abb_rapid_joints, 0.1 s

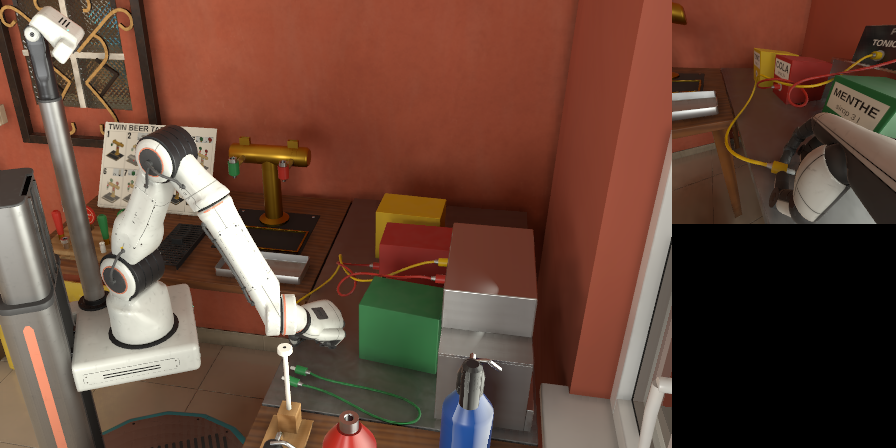R joints 42 20 128 48 64 -119, 462 -103 5, -8 45 -89, 95 29 6, 3, tips 26 48 154, 28 82 157, 9 64 88, -14 61 79, -32 60 71. Torso joints 409. Base. Camera 179 -1450 1072, 23 85 -48, 96 -27 -2
MoveAbsJ [42.4,20.2,128.0,47.8,63.8,-119.2], vmax, fine, tool0;
g_MoveTo 3.3;
Set_thumb [25.7,48.1,153.6];
Set_index [28.5,81.6,156.8];
Set_middle [9.4,63.9,88.5];
Set_ring [-14.5,61.2,79.0];
Set_little [-31.5,59.7,71.5];
Set_torso [409.5];
Set_base [0.0,0.0,0.0];

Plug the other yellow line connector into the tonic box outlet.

MoveAbsJ [43.4,19.7,129.5,54.9,59.2,-118.1], vmax, fine, tool0;
g_MoveTo 0.0;
Set_thumb [29.7,78.1,136.6];
Set_index [31.5,52.6,136.7];
Set_middle [9.4,63.9,88.6];
Set_ring [-14.8,61.4,78.8];
Set_little [-30.9,59.7,71.6];
Set_base [-0.2,0.1,0.0];
